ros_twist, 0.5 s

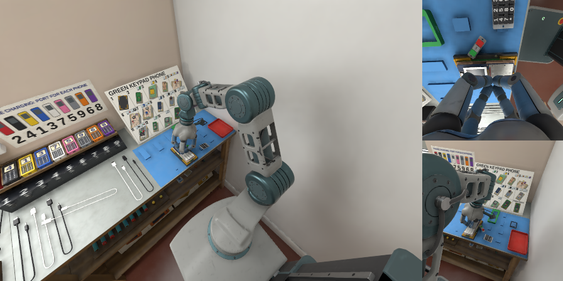R 466 -31 61, -4 27 -96, -78 59 20, 6, tips 0 -12 158, 13 0 158, 0 13 158, -12 0 158. Base. Camera 4 119 667, 54 -37 -76, -57 -82 0

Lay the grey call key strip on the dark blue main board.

twist: {linear: {x: 0.031, y: -0.042, z: 0.005}, angular: {x: 0.22, y: -0.01, z: -0.52}}
gripper: {position: 0.004}
thumb: {thumb_x: 0.000, thumb_y: 0.000, thumb_z: 0.000}
index: {index_x: 0.000, index_y: 0.000, index_z: 0.000}
middle: {middle_x: 0.000, middle_y: 0.000, middle_z: 0.000}
ring: {ring_x: 0.000, ring_y: 0.000, ring_z: 0.000}
cmd_vel: {linear: {x: 0.000, y: 0.000}, angular: {z: 0.000}}
